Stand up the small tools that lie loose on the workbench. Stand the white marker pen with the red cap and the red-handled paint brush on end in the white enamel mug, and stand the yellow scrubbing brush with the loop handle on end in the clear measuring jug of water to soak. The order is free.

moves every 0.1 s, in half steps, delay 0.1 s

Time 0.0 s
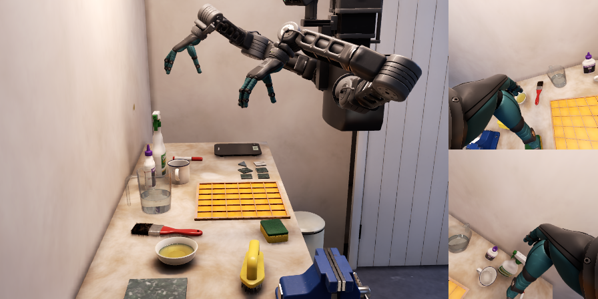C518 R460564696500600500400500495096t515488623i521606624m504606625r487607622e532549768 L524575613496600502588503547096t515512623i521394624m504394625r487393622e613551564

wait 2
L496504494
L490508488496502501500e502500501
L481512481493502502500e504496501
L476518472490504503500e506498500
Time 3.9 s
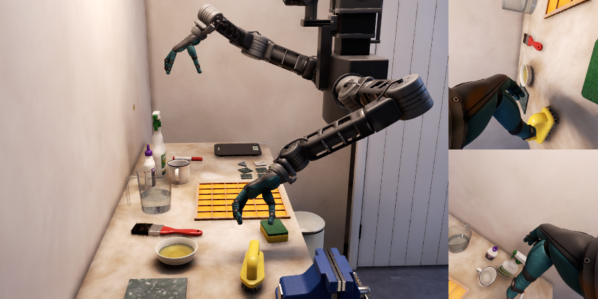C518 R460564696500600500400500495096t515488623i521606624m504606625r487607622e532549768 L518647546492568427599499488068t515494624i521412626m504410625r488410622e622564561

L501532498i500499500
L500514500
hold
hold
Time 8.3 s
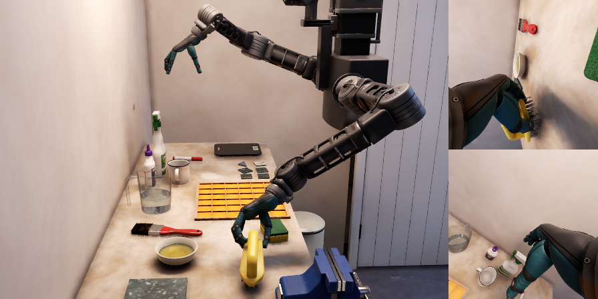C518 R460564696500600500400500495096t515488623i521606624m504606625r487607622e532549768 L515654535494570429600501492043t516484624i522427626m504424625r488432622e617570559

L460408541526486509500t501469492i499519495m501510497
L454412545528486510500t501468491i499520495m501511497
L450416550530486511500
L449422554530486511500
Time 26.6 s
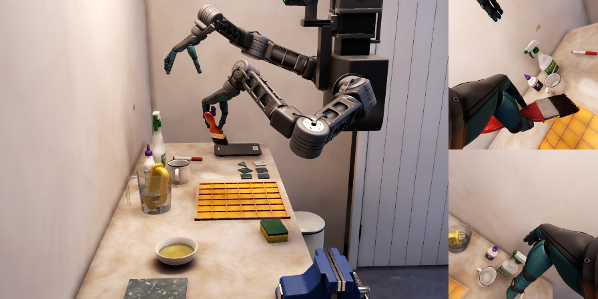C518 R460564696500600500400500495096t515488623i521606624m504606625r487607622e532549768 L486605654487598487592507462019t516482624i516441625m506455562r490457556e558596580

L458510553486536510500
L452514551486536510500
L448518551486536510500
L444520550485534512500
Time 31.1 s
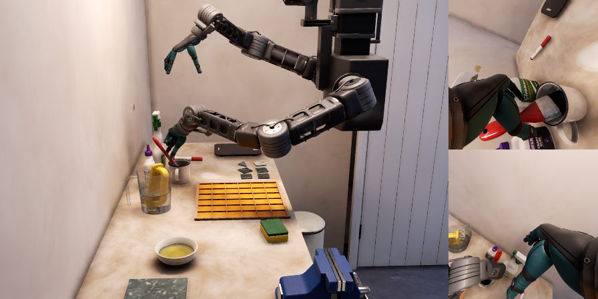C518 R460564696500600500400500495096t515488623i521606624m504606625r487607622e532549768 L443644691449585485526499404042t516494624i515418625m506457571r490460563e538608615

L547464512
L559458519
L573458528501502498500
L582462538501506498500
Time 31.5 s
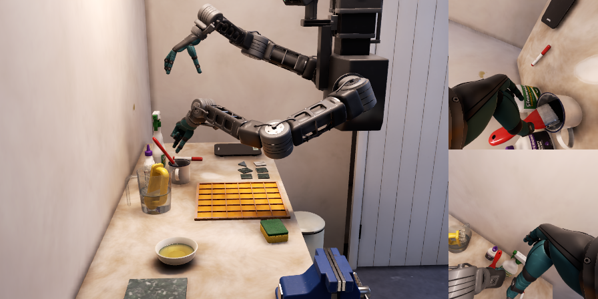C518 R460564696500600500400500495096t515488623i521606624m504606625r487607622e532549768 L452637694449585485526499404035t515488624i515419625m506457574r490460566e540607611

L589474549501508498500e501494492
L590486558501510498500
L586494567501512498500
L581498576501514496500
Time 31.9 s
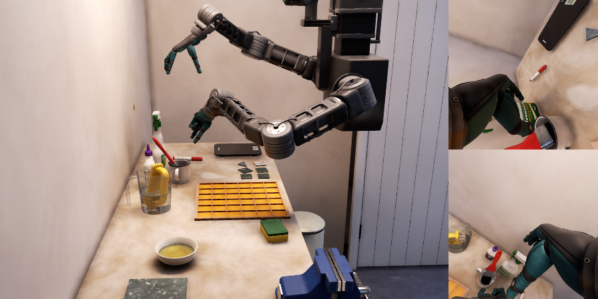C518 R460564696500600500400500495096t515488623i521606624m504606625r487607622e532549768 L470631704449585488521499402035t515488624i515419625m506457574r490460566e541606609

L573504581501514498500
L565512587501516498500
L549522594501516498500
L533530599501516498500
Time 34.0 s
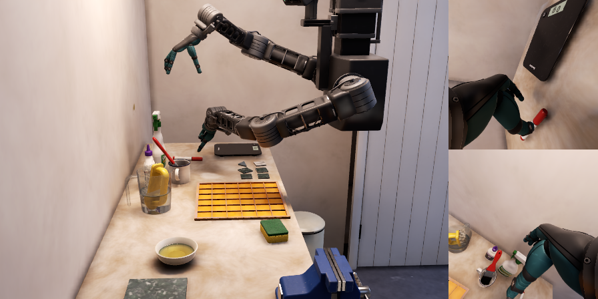C518 R460564696500600500400500495096t515488623i521606624m504606625r487607622e532549768 L471658754448585507486500401032t515486624i515421625m506457574r490460566e536610650

L484542490500498500500t500496500i500504500e496490505
L486544493t500496500e500496511
L489538494t500498499i500503499
L492530497t501490498i501511498m500500498r500500498
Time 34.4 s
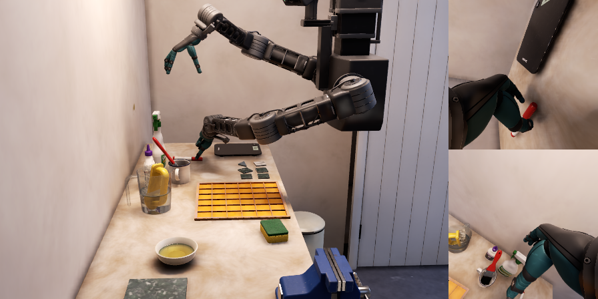C518 R460564696500600500400500495096t515488623i521606624m504606625r487607622e532549768 L468667753448585506487500401025t515481625i515426625m506457574r490460566e535608652

L497524497t500496499i500504499m500499500r500499500
L498514499t501491499i501508499m500500498r500500498
L499510497t500504501i499494501m500500502r500500501
Lt500505501i499492502
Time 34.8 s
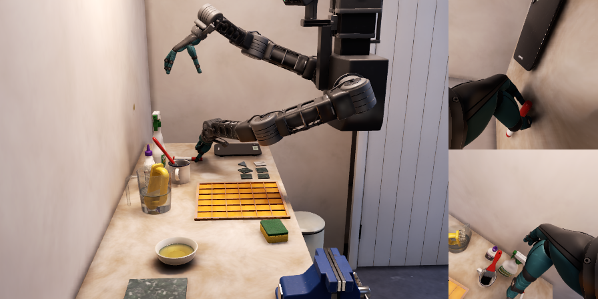C518 R460564696500600500400500495096t515488623i521606624m504606625r487607622e532549768 L467670753448585507487500401015t515475623i516433624m507457572r490460565e536610653

Lt500507501i499490502
Lt501506501i500490502r500500501
Lt501495500i500501501
Li500503501
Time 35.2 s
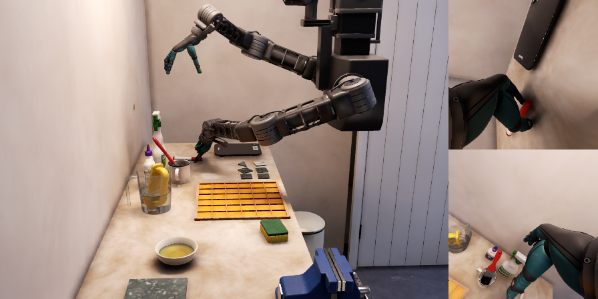C518 R460564696500600500400500495096t515488623i521606624m504606625r487607622e532549768 L467670752447585507487500401023t514481624i515430625m507457574r490460566e536610653

Lt501493500i500504500
Lt501494500i501505500
Lt501495500i501506500
Lt501495500
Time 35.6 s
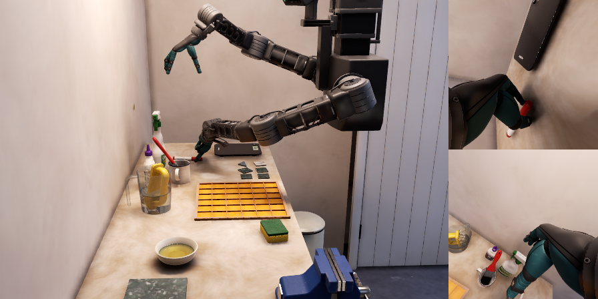C518 R460564696500600500400500495096t515488623i521606624m504606625r487607622e532549768 L467670753447585507487501401016t514475625i515432625m507457574r490460566e536610653

Lt501495500i501507500
Lt500495500i501508500
Lt500495500i501509499
Lt500495500i501510499
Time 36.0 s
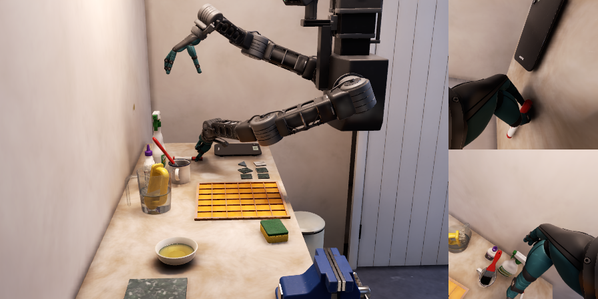C518 R460564696500600500400500495096t515488623i521606624m504606625r487607622e532549768 L467669753447585508487501401008t515469625i515435627m507457575r490460566e536610653

Lt501495498i502511497m500500499
Lt501487496i503519494m500500497r500500497
Lt503480492i505526490
Lt503479492i505525490m500500497r500500497
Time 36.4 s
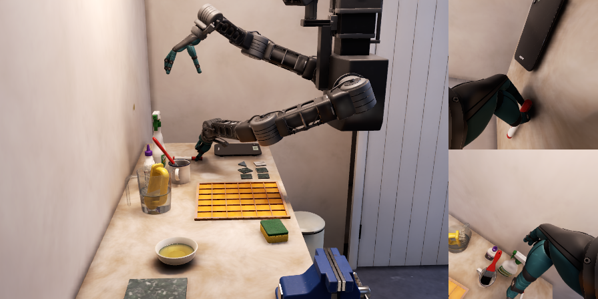C518 R460564696500600500400500495096t515488623i521606624m504606625r487607622e532549768 L467669753447585508487501401004t515466624i515438626m507457573r490460565e536610653

Lt502480493i504525490m500500497r500500497
Lm500500497r500500497
Lt505481493i496524490m500500497r500500497
Lt509480493i499523491m500500497r500499497
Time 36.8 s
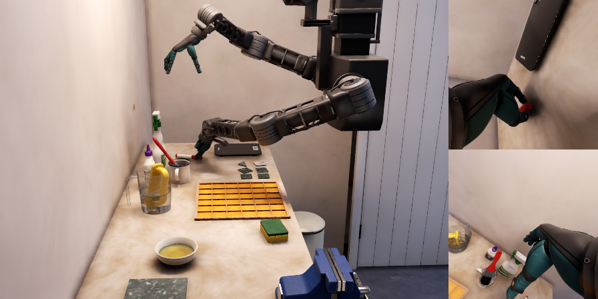C518 R460564696500600500400500495096t515488623i521606624m504606625r487607622e532549768 L467669753447585508487501401001t511465624i520441626m507457569r490460561e536610653

hold
L498508493t510479492i502521491m500500497r500499497
L498492495
L500470494498498499500t504479492m500500497r500499498
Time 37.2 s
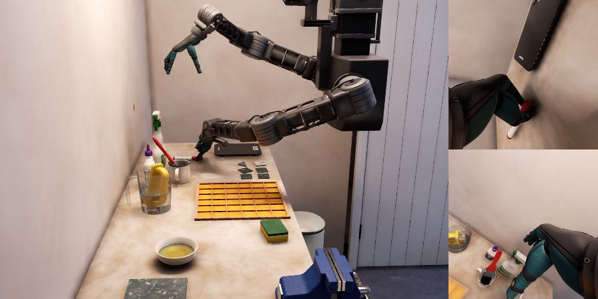C518 R460564696500600500400500495096t515488623i521606624m504606625r487607622e532549768 L467669753448585507487500401003t517466624i516440626m507456566r490459557e536610653

L504444495499496497500t502482494i502519493m500499498
L511428493501488492500t500488496i499513495m500499498r500499499
L525424490501478485500t501490497i499511496m500499499r500499499
L531428484500472481500e485460469
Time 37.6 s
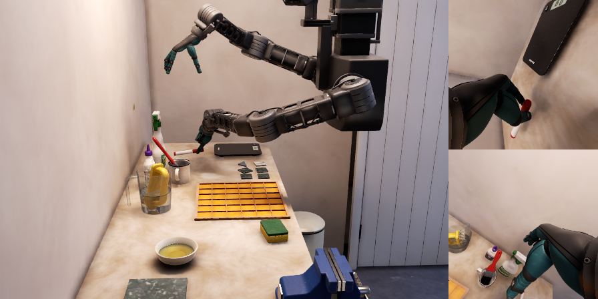C518 R460564696500600500400500495096t515488623i521606624m504606625r487607622e532549768 L469658751451587504493501400004t517467624i516440626m507455563r490457556e534605649

L534434482502470477500i501511497
L533440480502468477500t501487496i502513496
L531444479501466479500t501485495i503515495
L526446480502466482500t500490497i502511497
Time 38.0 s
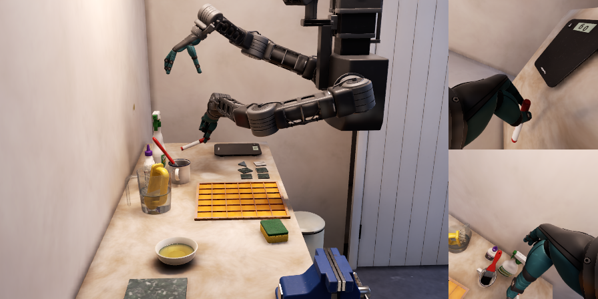C518 R460564696500600500400500495096t515488623i521606624m504606625r487607622e532549768 L477644747465594495516501401004t518467624i515440626m507455563r490457555e531599643

L521450476504466484500t500488496i502513495
L520454475503464486500t500490497i501511496
L518458474503464486500e496478482
L516460474505464487500e496478482
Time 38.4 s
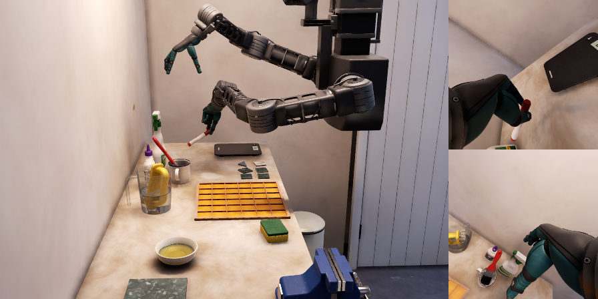C518 R460564696500600500400500495096t515488623i521606624m504606625r487607622e532549768 L482634742478597490540500408004t517467624i516440626m507455563r490457555e530594639

L514462473507464487500
L512464472506464489500
L510468472505464491500
L506470470507464492500
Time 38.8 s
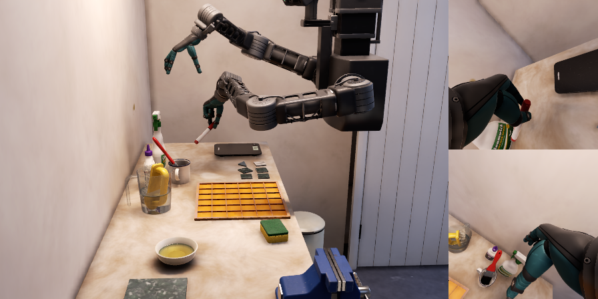C518 R460564696500600500400500495096t515488623i521606624m504606625r487607622e532549768 L485626736489599490563499422004t517467624i515440626m507455563r490457555e530591635

L504472470509464493500
L503474469508464494500
L500476470508462496500
L500478470510462497500t499489497e502494484
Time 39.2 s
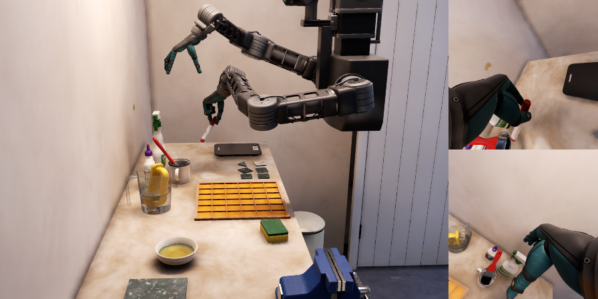C518 R460564696500600500400500495096t515488623i521606624m504606625r487607622e532549768 L487620729496600494581500442004t517467624i515440626m507455563r490457555e530590631

L498480470511464498500e502494482
L496482469511464498500e502496482
L494486470513464500500e503498480
L494486470513464500500e504500478
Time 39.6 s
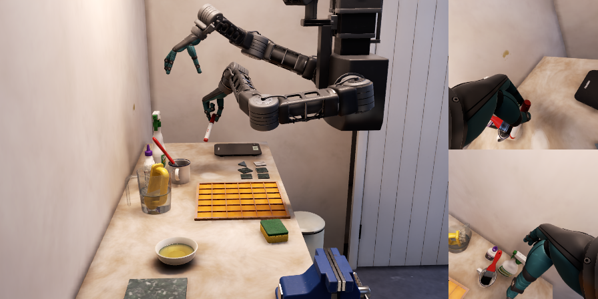C518 R460564696500600500400500495096t515488623i521606624m504606625r487607622e532549768 L486616723498600502594503466005t516467624i515440626m507455563r490457555e531589627

L491488467512466502500e504506482
L492490469514466503500e505508480
L489492471516466504500
L487492470515466505500
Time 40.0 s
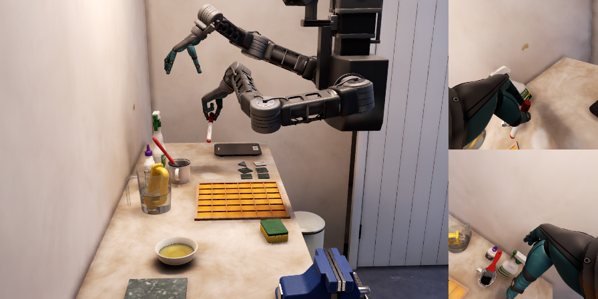C518 R460564696500600500400500495096t515488623i521606624m504606625r487607622e532549768 L484614717495599511599506491005t516467624i515440626m507455563r490457555e532590623

L487494472515466505500
L485498471517466506500
L485500471517466506500
L482500472518468509500
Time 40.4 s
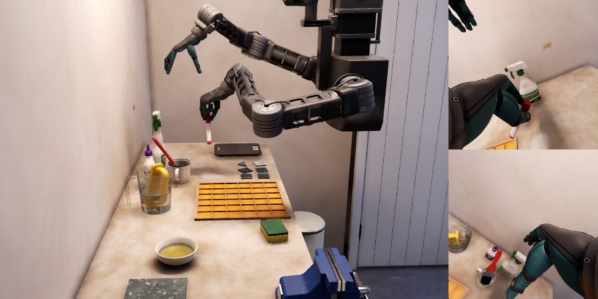C518 R460564696500600500400500495096t515488623i521606624m504606625r487607622e532549768 L481613711486597521598510517005t516467624i515440626m507455563r490457555e533592619

L480500472518468509500
L480502474518468509500
L482504474519470511500
L479506476519470511500e508518488
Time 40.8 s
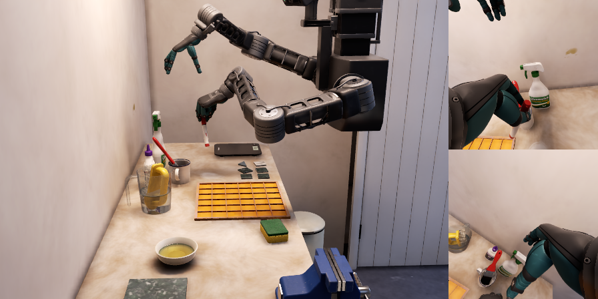C518 R460564696500600500400500495096t515488623i521606624m504606625r487607622e532549768 L476613706475592529590512541005t516467624i515440626m507455563r490457555e534596617

L477508475521470512500e508514490
L475508476521470512500
L476510477521472514500
L474512478521472514500
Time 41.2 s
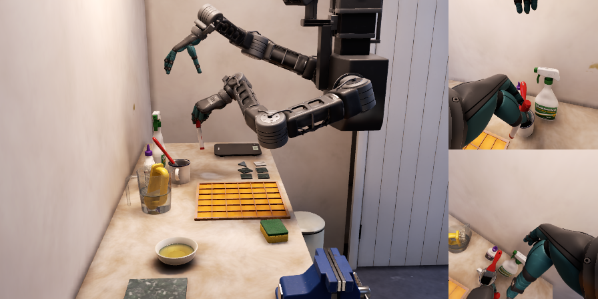C518 R460564696500600500400500495096t515488623i521606624m504606625r487607622e532549768 L471614700460584536578511562005t516467624i515440626m507455563r490457555e536600615

L471512479522472514500
L471514479524474515500
L473514482524474517500
L473516482522476516500
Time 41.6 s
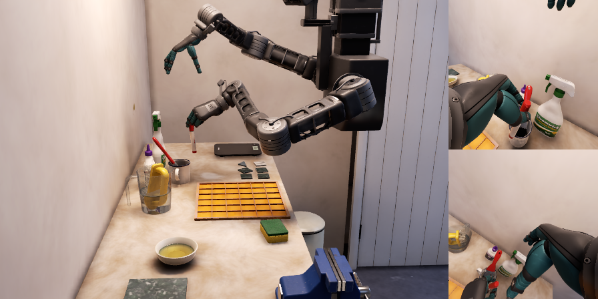C518 R460564696500600500400500495096t515488623i521606624m504606625r487607622e532549768 L464616696444573539563507577005t516467624i515440626m507455563r490457555e538605614

L473514486519480513500e505516504
L477512487515484512500e503510503
L484510492514486509500
L491506495509492505500
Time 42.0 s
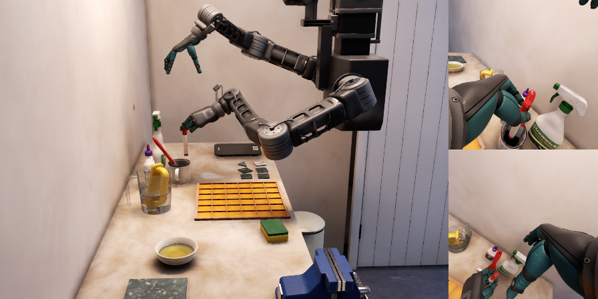C518 R460564696500600500400500495096t515488623i521606624m504606625r487607622e532549768 L458619693432562539551502586005t516467624i515440626m507455563r490457555e539609615

L494502498503496503500
hold
hold
hold
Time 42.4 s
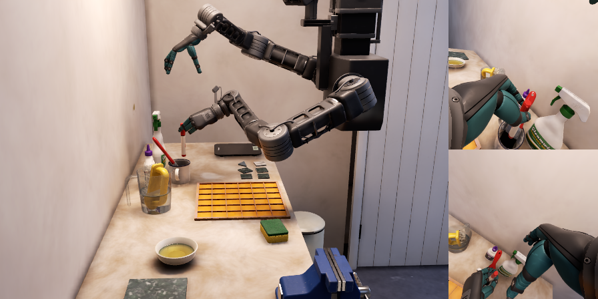C518 R460564696500600500400500495096t515488623i521606624m504606625r487607622e532549768 L457619692429559538548500588005t516467624i515440626m507455563r490457555e540611616

L501504503497494501500
L501510504495486502500
L502522505494482504500
L504536506494482506500
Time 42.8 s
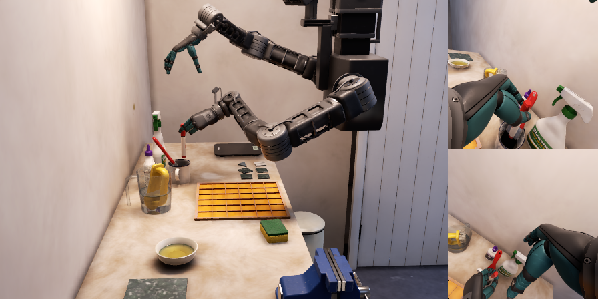C518 R460564696500600500400500495096t515488623i521606624m504606625r487607622e532549768 L457620693427559534544502590005t516467624i515440626m507455563r490457555e539611618

L507556505494488504500e503518520
L509568503497494503500e508522507
L510570501499498504500e513526500
L509566503499500504500e515528501
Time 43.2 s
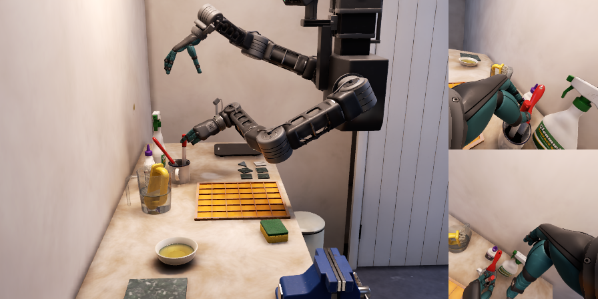C518 R460564696500600500400500495096t515488623i521606624m504606625r487607622e532549768 L459633693422558525535507593005t516467624i515440626m507455563r490457555e540615623

L508552503499502504500e512520502
L506538502
L504524501499500502500
L504518501e509518503
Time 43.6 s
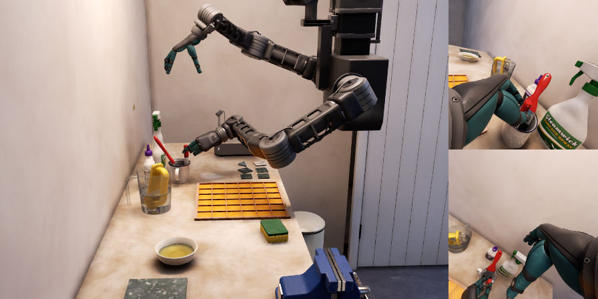C518 R460564696500600500400500495096t515488623i521606624m504606625r487607622e532549768 L460643694421556525535509593004t516467624i515440626m507455563r490457555e542619623

Le508516503
hold
L500500500
hold
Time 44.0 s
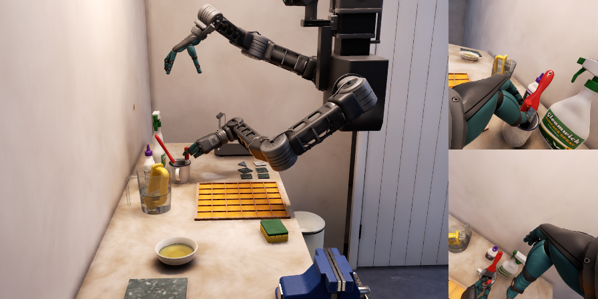C518 R460564696500600500400500495096t515488623i521606624m504606625r487607622e532549768 L460644694421556524535509593004t516467624i515440626m507455563r490457555e543622623

Lt500491497i501508498
Lt500497499i500503499
Lt500501500i500499500
Lt500503500i500497500
Lt500505500i500495500
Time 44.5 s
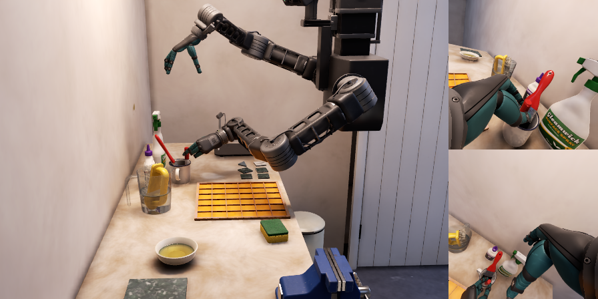C518 R460564696500600500400500495096t515488623i521606624m504606625r487607622e532549768 L460644694421556524535509593006t516468624i515438626m507455563r490457555e543622623

Lt500512500i500489499m500501505r500502504
Lt500509500i500492499m500501504r500503506
Lt500505500m500501509r500503507
Lr500501506
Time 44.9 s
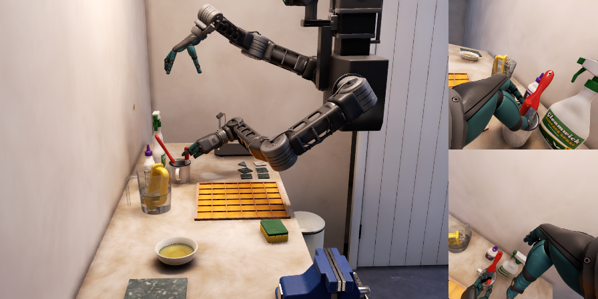C518 R460564696500600500400500495096t515488623i521606624m504606625r487607622e532549768 L460644694421556524535509593021t516478624i515428625m507456567r490459560e543622623

Lm499500506r500500505
L503498499i500501500
L513490492
L529480485m500500501e514510479
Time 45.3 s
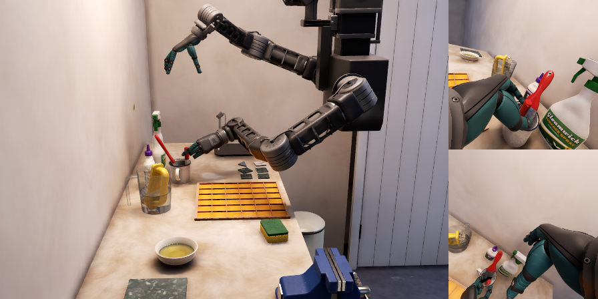C518 R460564696500600500400500495096t515488623i521606624m504606625r487607622e532549768 L461644693421556524535509593021t516478624i515428625m506457574r490460566e543622623

L545468476e524518468
L558460470e522512461
L568450471e516504461
L574442478e520516473
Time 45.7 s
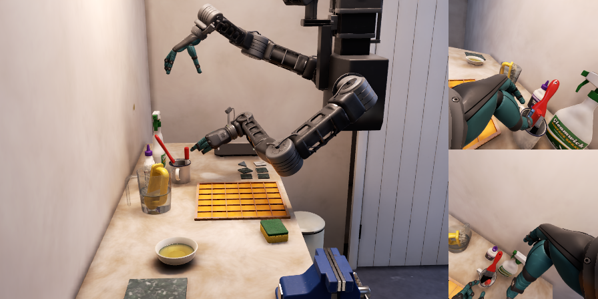C518 R460564696500600500400500495096t515488623i521606624m504606625r487607622e532549768 L471637688421556525535509593020t516478624i515429625m506457574r490460566e547624617

L574442490e522524491
L566446498t499500500e521528507
L551454501e517528517
L538468501e515528516
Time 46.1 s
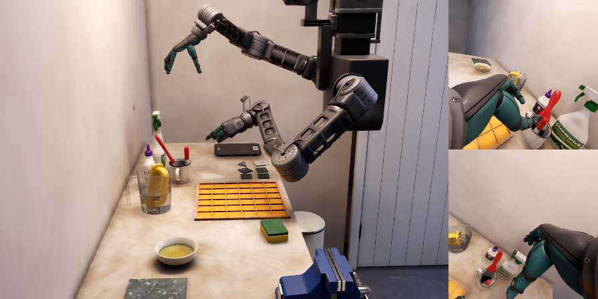C518 R460564696500600500400500495096t515488623i521606624m504606625r487607622e532549768 L486625686421556525536509593020t515478624i515429625m506457574r490460566e551628614

L521482501e509516512
hold
hold
hold
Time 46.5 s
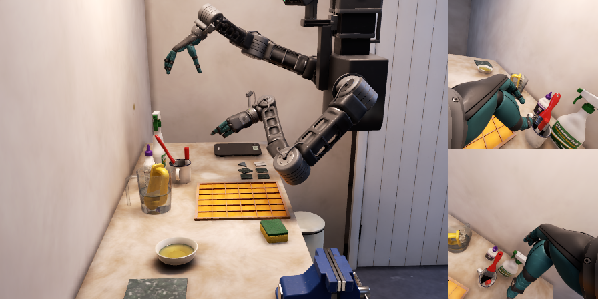C518 R460564696500600500400500495096t515488623i521606624m504606625r487607622e532549768 L490622686421556524535509593020t515478624i515429625m506457574r490460566e553632617

hold
hold
hold
L500500500502500501500
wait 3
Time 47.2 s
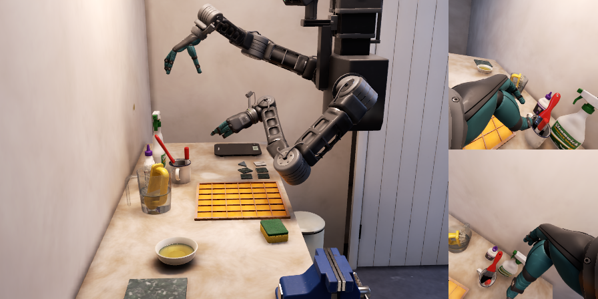C518 R460564696500600500400500495096t515488623i521606624m504606625r487607622e532549768 L490622686421556525535509593020t515478624i515429625m506457574r490460566e554632617

hold
hold
hold
hold
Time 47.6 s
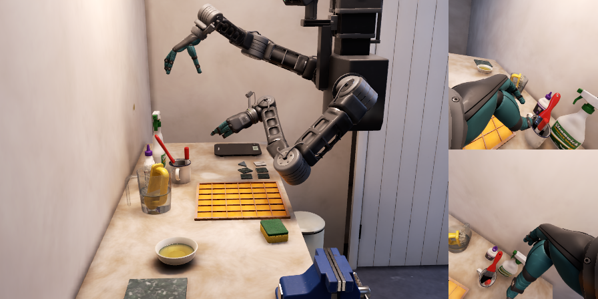C518 R460564696500600500400500495096t515488623i521606624m504606625r487607622e532549768 L490622686421556525535509593020t515478624i515429625m506457574r490460566e554632617

hold
hold
hold
hold
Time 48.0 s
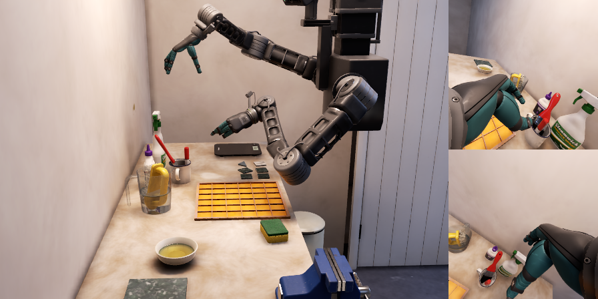C518 R460564696500600500400500495096t515488623i521606624m504606625r487607622e532549768 L489622686421556525535509593020t515478624i515429625m506457574r490460566e554632617

done
